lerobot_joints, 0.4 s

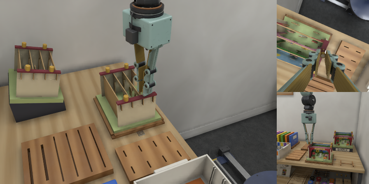R joints 29 43 116 0 21 -44, 634 -329 172, 0 0 -100, -26 97 0, 15. Torso joints 237. Base. Camera 921 273 639, -32 -74 -59, -92 40 1
{"j1.pos": 28.6, "j2.pos": 42.7, "j3.pos": 115.8, "j4.pos": 0.2, "j5.pos": 21.4, "j6.pos": -43.7, "grip.pos": 8, "t1.pos": 237.0, "forward.pos": 0.0, "left.pos": 0.0, "turn_left.pos": 0.0}

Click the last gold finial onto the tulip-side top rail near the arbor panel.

{"j1.pos": 29.2, "j2.pos": 42.6, "j3.pos": 116.7, "j4.pos": 0.2, "j5.pos": 20.8, "j6.pos": -44.3, "grip.pos": 0, "t1.pos": 237.0, "forward.pos": 0.0, "left.pos": 0.1, "turn_left.pos": 0.0}
